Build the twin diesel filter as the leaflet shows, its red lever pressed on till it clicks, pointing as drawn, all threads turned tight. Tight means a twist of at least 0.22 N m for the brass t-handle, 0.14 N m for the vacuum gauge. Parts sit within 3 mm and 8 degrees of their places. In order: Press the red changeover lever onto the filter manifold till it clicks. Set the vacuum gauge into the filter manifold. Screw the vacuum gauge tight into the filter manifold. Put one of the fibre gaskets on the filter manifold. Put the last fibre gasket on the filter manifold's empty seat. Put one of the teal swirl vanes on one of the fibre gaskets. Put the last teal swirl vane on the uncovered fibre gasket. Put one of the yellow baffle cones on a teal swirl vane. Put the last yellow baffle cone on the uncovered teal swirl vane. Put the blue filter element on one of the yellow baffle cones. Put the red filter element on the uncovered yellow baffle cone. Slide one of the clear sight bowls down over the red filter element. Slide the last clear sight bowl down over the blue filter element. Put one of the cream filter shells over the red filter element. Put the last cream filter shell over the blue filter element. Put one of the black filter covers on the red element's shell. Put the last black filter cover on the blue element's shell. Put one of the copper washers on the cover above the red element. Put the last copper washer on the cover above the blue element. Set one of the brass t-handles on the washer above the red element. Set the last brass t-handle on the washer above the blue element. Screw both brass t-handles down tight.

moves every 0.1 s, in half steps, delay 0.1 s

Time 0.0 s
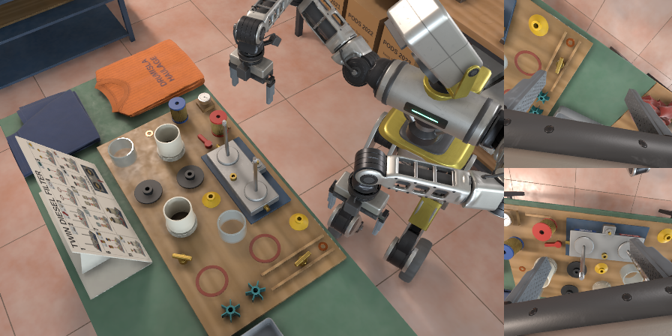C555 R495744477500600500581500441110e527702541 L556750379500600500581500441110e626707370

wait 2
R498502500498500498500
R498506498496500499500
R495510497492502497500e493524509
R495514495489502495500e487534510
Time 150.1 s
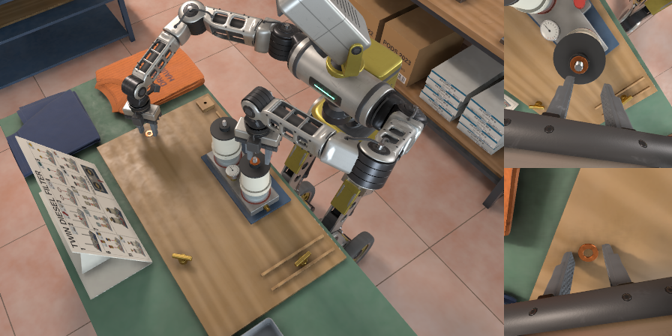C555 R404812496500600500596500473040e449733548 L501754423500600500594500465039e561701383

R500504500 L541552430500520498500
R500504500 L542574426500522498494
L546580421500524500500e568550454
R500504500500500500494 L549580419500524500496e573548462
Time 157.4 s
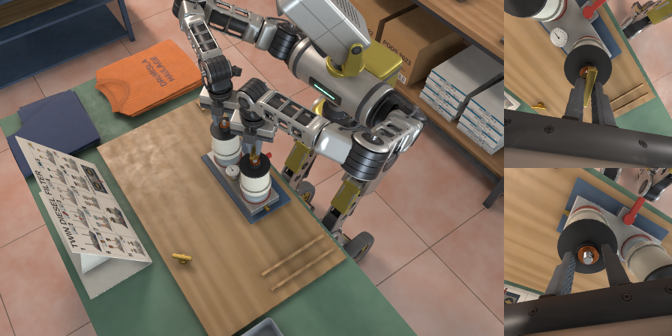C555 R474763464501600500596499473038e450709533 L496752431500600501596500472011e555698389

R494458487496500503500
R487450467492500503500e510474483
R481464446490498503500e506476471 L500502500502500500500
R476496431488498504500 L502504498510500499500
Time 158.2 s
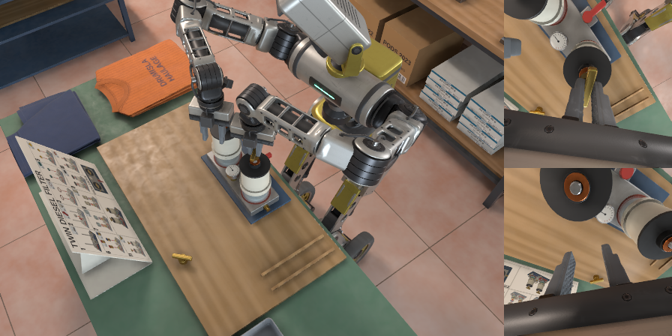C555 R464763437496598483597500475046e449709517 L496754431501600506596501472011e555701386

R458564387476496505513e496532440 L500514500
R458564387476496505500e499538434 L500514500
R460564388475496507509 L500512500
R460562388475498507500
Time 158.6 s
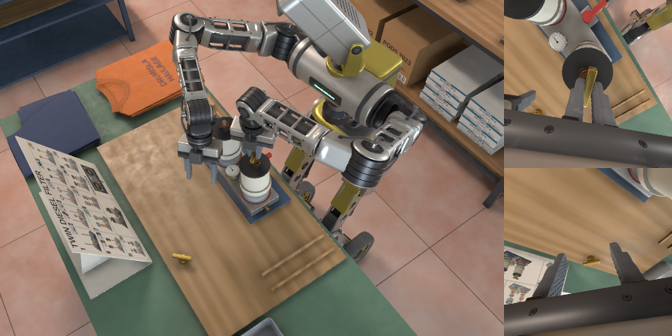C555 R457775416493595469598500478068e449717503 L496755431500600506596501472011e555702386

R458562387476498505500
R458562387476496505500e518556427
R461562392476496505500e524556428
R464558400478498505500
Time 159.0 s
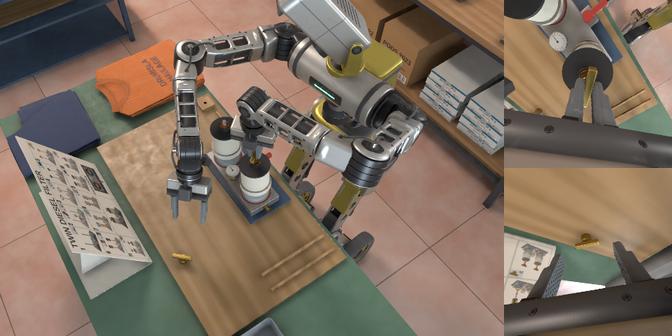C555 R449788392491588453598500480068e453729487 L496755431500600506596502472011e555701386

R471550423482498504500
R481542452488498504500
R489526477
R495512491496500501500
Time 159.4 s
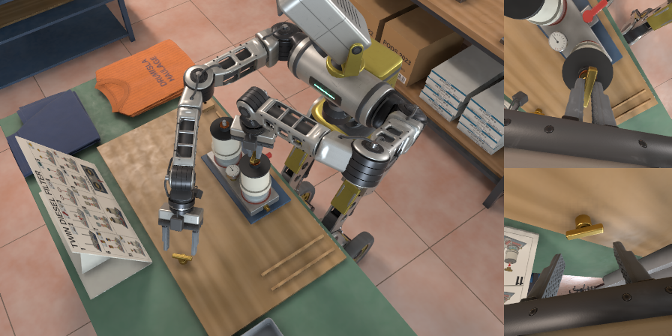C555 R444798378490583445598500482068e458739479 L496756431500600506596502472011e555701386

hold
hold
hold
R502510500500502500500 L500508498502520498500
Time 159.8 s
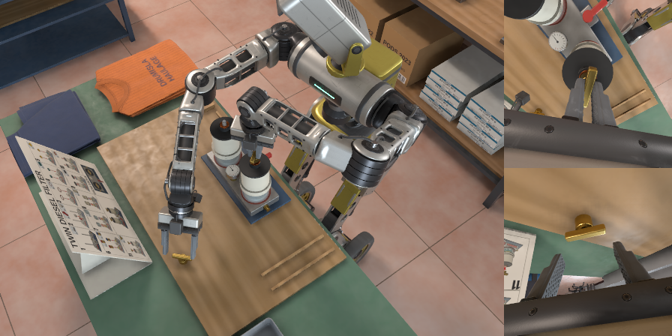C555 R444799377490582444598500482068e458739479 L496756431500600506596502472011e555701386

R502522498 L500508498502544498500
R502532498 L500508498502572498500
R500534500 L500508498500594498500e484522500
R500528500 L500510498500604498500e482522502
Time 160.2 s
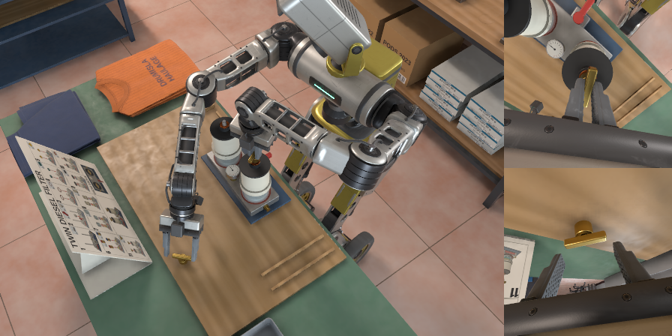C555 R444805377490582444598500481068e459742478 L496755431504600506572501430011e553705386

R500516500500500502483 L498510498500602498500e482524502
R500508500 L498508498502584498500e484520502
L500508498502560498500
L500508498500532498500
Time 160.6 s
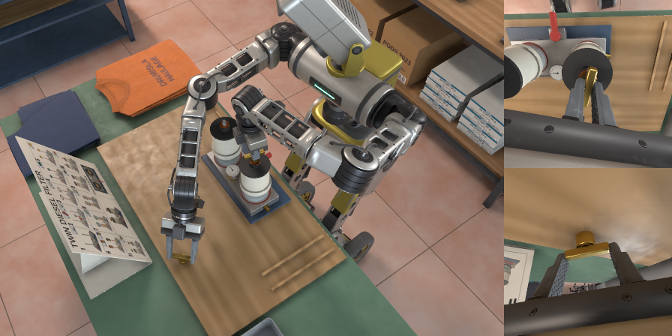C555 R444806377489582443598501481058e459743478 L496756431506600503519502402011e550708386

R500506500500500498492
hold
R500502500
R500490500502500500500
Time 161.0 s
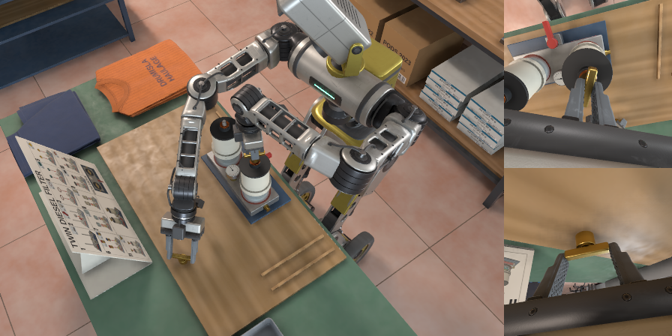C555 R444806377489582443598500481058e459743478 L496756431506600502514501401011e550709386

R503474504502498500500
R509450521500490500500
R516438544500480500500e461454556
R524434571500468500500
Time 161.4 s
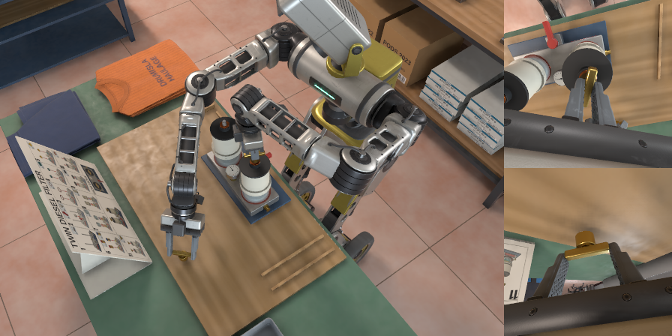C555 R446799381492582443599500486058e454737484 L496756431506600502514501401011e550709386

R533434590500462500500
R538430598500458498500
R540430598502456498500
R537430596502456500500e482478591
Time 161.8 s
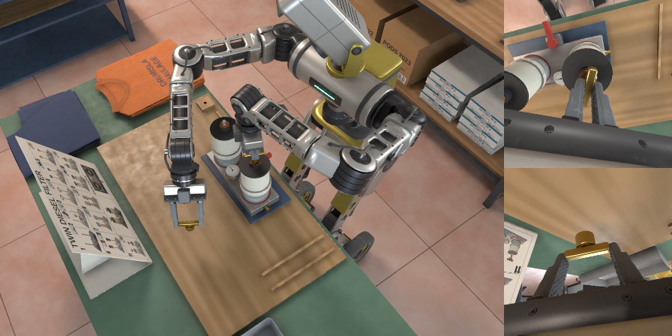C555 R453783402510582444598500518058e446731505 L496756431506600502514501401011e550709386

R537430596500456500500e489476584
R538430598500456498500
R538430598500456498500
R537428596502456500500
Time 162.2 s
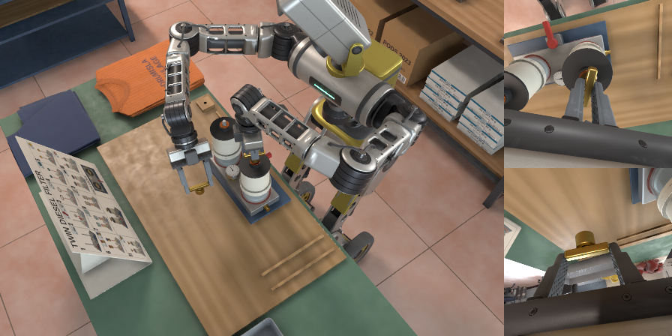C555 R461768423527582449588500548058e444728523 L496756431506600502514501401011e550709386

R537428596502456500500
R537428596500456498500e510482555
R537428596500456498500
R535434590500458500500
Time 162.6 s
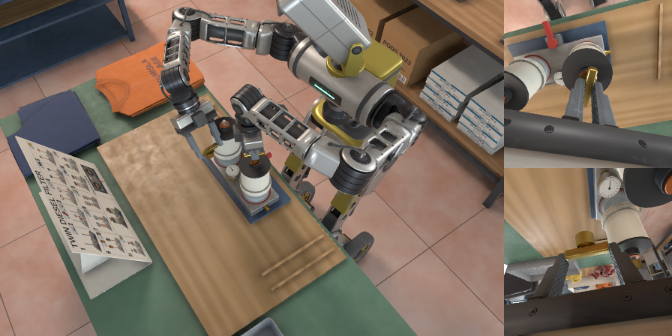C555 R468754441540582459571500570058e446725536 L496756431506600502514501401011e550709386

R531446581500462500500
R528478571502468498500
R523510562502472498500
R516528544502480500500
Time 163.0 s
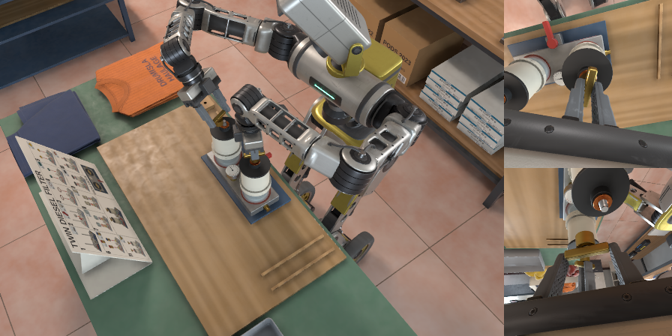C555 R475747460550582472549500587058e448726544 L496756431506600502514501401011e550709386

R510528527500488500500
R504518512500494500500
hold
hold
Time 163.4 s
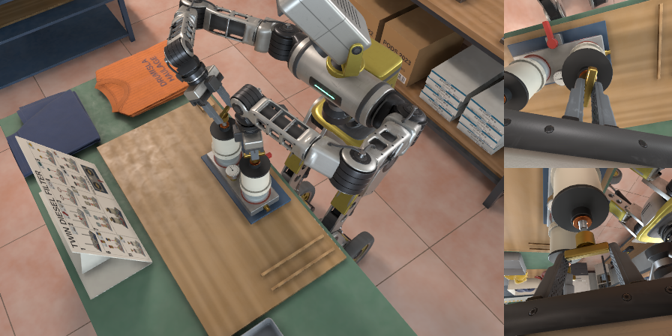C555 R476751464551582475544500590058e448728546 L496756431506600502514501401011e550709386

hold
R500500500
hold
R500504498
R498508498
R498512498
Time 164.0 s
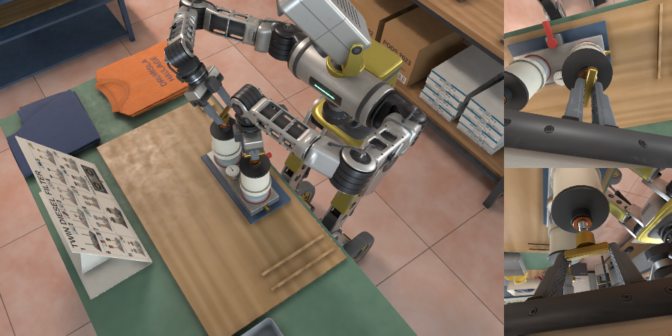C555 R476752463551582475544500590058e448728546 L496756431506600502514501401011e550709386

R500516500
R500516500
R498516500
R498518500
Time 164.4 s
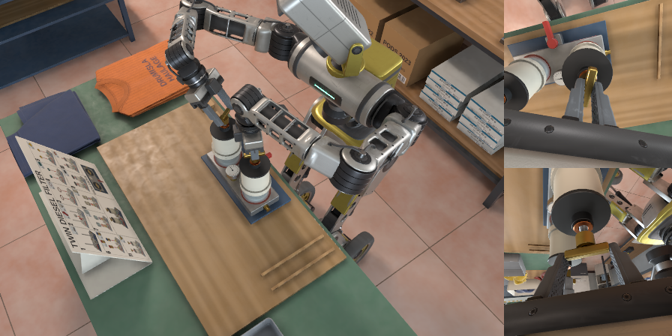C555 R476753463551582474544501590058e449729547 L496756431506600502514501401011e549709386

hold
R498516500
hold
hold
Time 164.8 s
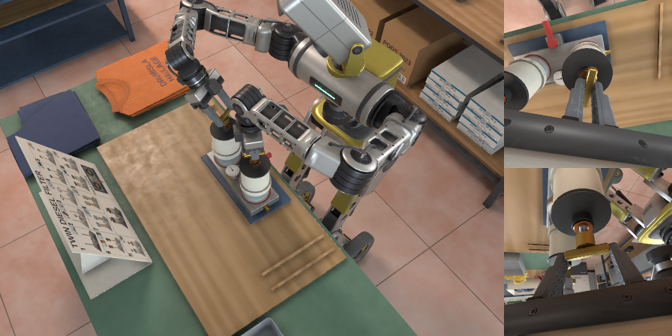C555 R476754463552582474544501590058e449729547 L496756431506600502514501401011e550709386

R496506501
R496498501e499492496
R498486500e502484498
R500478500e501486496
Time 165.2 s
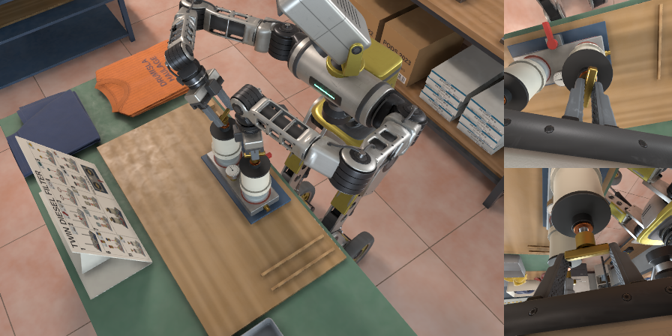C555 R476752463551582475544500590058e449727547 L496756431507600502514501401011e549709386

R500486500 L498506498500500500500
hold
hold
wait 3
R496502499
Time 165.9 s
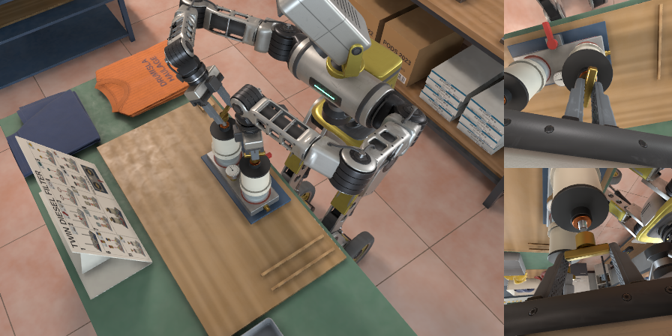C555 R476751463551582475544500590058e449727546 L496756431507600502514501401011e549709386

hold
hold
hold
R498502500497500494500
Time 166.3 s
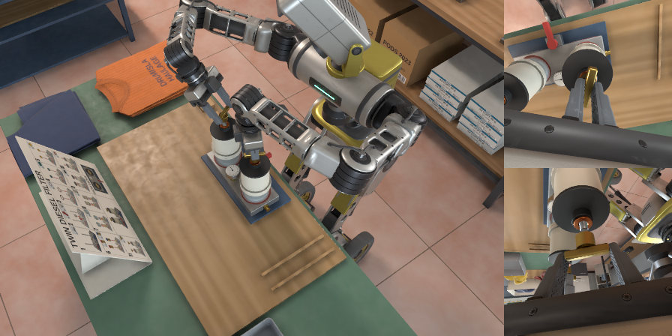C555 R476751463551582475544500590058e449727546 L496756431507600502514501401011e549709386

R498504500495500491500
R498504500495500493500
R498504500
R498508500
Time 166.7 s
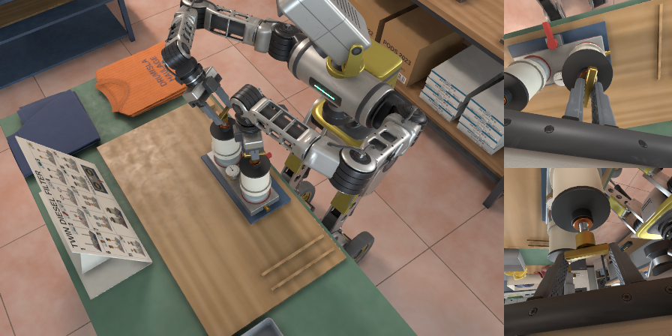C555 R476752463555579472544501590058e449728548 L496756431507600502514501401011e549709386

R500514500
R500516500
R500516500
R498510498
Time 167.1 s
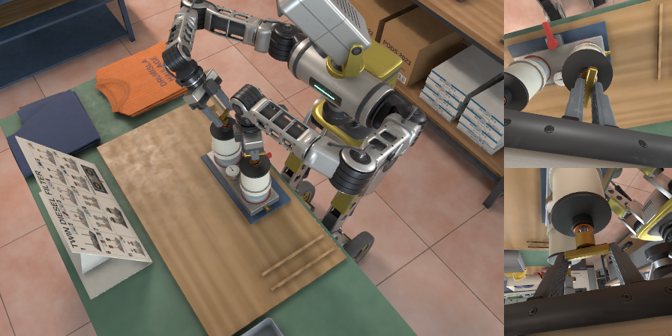C555 R476755464555579472544501590058e449729549 L496756431507600502514501401011e549709386

hold
hold
R498504498500516500500
R497504496500536500500
R495504495502562500500
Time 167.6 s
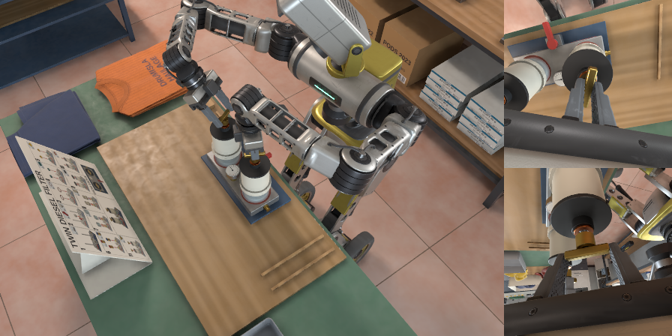C555 R476755463553579468551501586058e450730552 L496756431507600502514501401011e549709386

R493504495502584500500
R493506495502594500500
R494506497502592500500
R494504497500572500500
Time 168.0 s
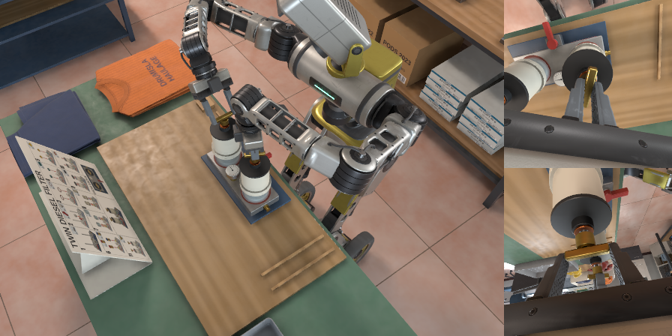C555 R475755463525579444591501541058e457731564 L496756431507600502514501401011e549709386

R496504499500550500500
R498504498500526500500
hold
hold
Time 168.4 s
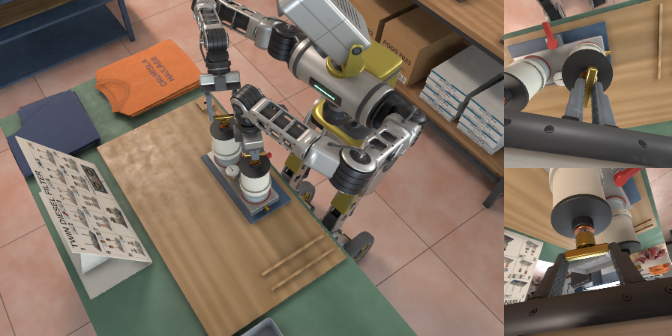C555 R474755462506579439599501511058e457731564 L496756431507600502514501401011e549709386

R500504498500500498511
hold
hold
R498502500
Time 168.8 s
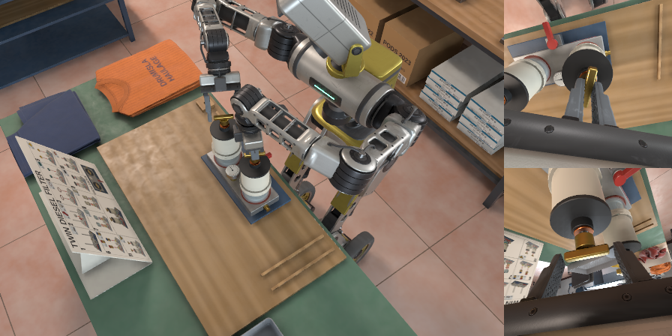C555 R474755462507579439599500511069e457731564 L496756431507600502514501401011e549709386

R498498500
R498486500502500502500
R498470500502502502500e497480490
R500454498506510499500e489470477
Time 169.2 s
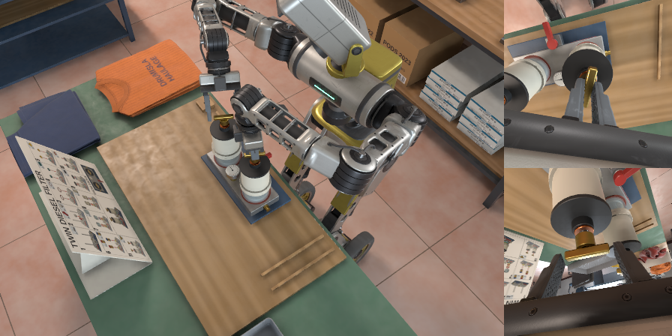C555 R474752462506579439599501510069e457729564 L496756431507600502514501401011e549709386

R500446500512520500500
R500456500520534499500
R498472500530548496500
R498488502539566489500
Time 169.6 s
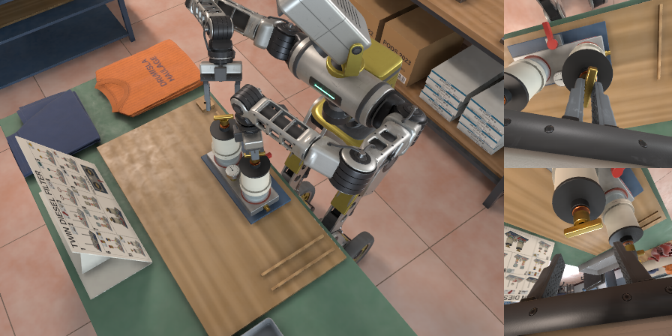C555 R474743463493587452599500486069e452719552 L496756431507600502514501401011e549709386

R499498506546580484500e487426403
R499502506545586478500
R499504506541582472500
R499518504529566474500
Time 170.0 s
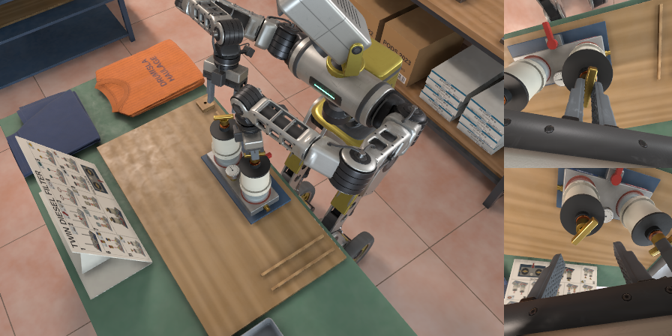C555 R474742464488598485578500437069e451707534 L496756431507600502514501401011e549709386

R498532502519548479500
R498536502510530486500
R500532500505516491500
R500518500
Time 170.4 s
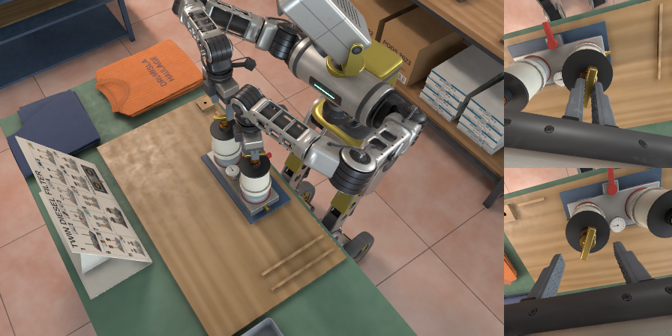C555 R474749464500600500553500415069e449709531 L496756431507600502514501401011e549709386

hold
hold
R498502498500500500500
hold
L498508498500500500540
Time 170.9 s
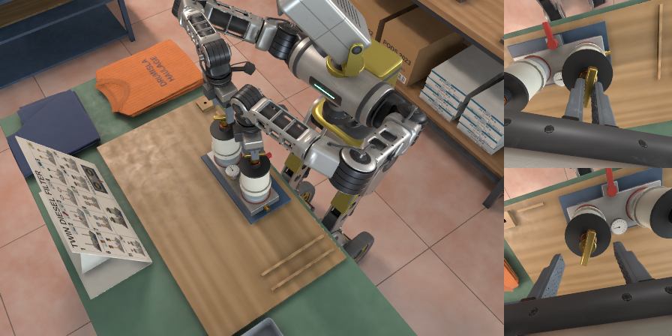C555 R474750464500600501553500415069e449709531 L496756431507600502514501401011e549709386

L498508498500500500540
L500504498500500500539
hold
hold
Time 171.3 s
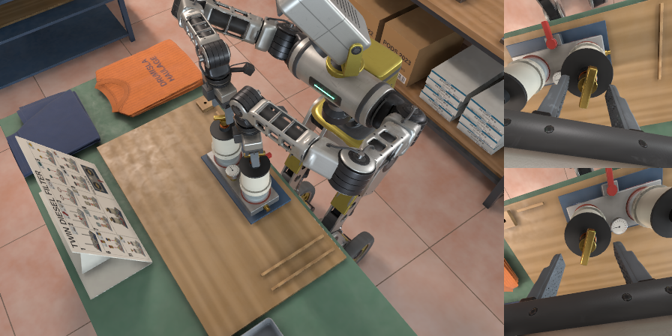C555 R474750464500600501553500415069e449709531 L496757431507600502514501401068e549709386

hold
R500506500 L511498494499496504500
R500516500 L530494482495488511500
R500524500 L545494472495482511500
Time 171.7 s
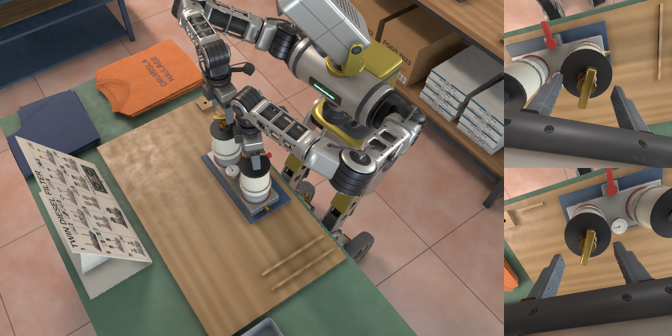C555 R474751464500600501553500415069e449710531 L498757430505600501516501401068e553708384

R500528500e499504506 L552498469497480506500
R484522500500486500500 L537500461500484502500
R456510500498460502500 L511500448500490500500
R437504497498440500500 L478500444500494498500
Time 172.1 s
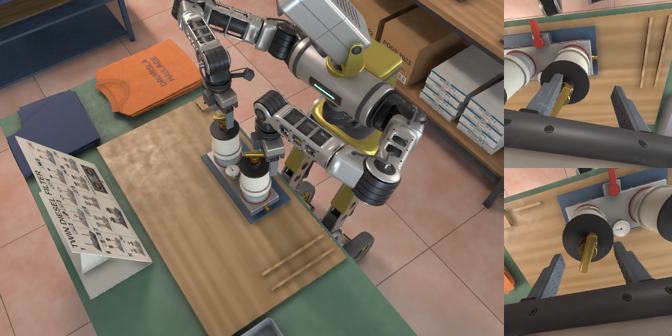C555 R469756464500600500564500423069e448712532 L507756421500600500529500404068e564709377

R434500493500432500500 L448502457
R446500507500444500500 L433502483500498498500
R467502537500466500500 L433502513498496500500
R492502560500484502500 L455500540498496502500e456488534
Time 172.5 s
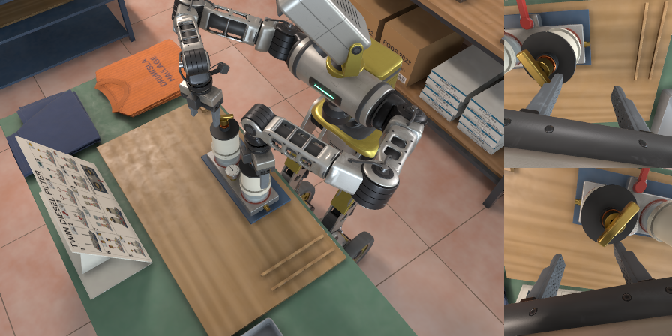C555 R459756465501600500588499452069e448717537 L496756415501600500531500405068e556710381

R523500563500488502500 L486500560500496502500
R546500544500488500500 L520500560500496500500
R558500514500490500500e505488505 L551500548500496500500
R554500481502490500500 L568500523
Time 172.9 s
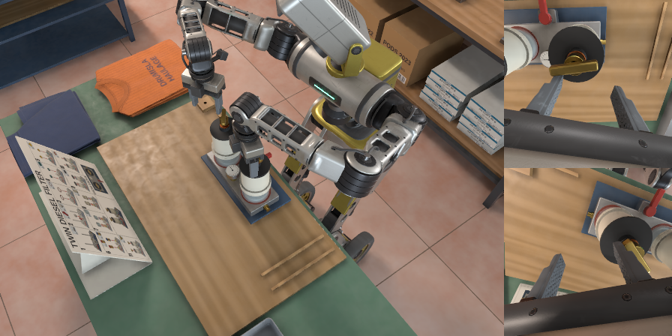C555 R464756476500600499592500460068e450718544 L495756427501600499534499406068e553707384

R540500450502488500500 L572500492502498500500
R513500432500488500500 L552502465500496500500
R482500428500488500500 L521502445500496500500
R458502441500490498500 L488500439
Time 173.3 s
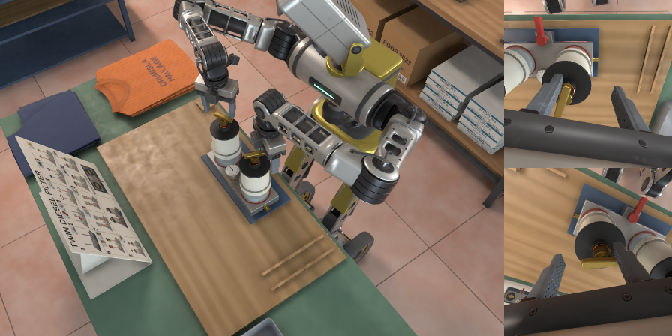C555 R470756465499600500595501468069e448714531 L507756424500600499536500407068e563708377

R441502468500490498500 L454500448500496498500
R440502504498490500500 L436502472e466500519
R453500539498488502500e504510546 L432502503500496500500
R478500560500488502500e506512562 L448500533498496502500
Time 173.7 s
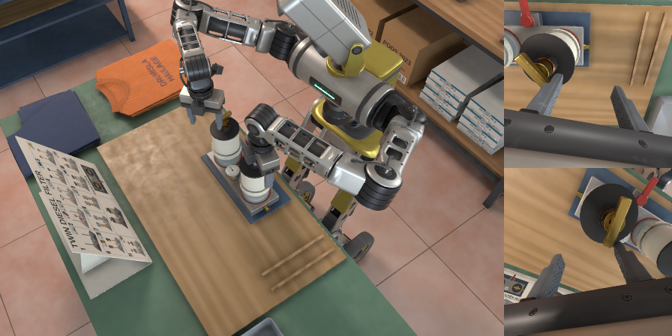C555 R459757461500600500597500476069e447717532 L498757415501600500538500408068e558709380

R507500566500490500500e510510561 L475500556498496500500
R534502554500490500500 L508502561500496500500
R553500533500488500500 L542502555500496502500
R556500498500488500500 L565500531500496502500
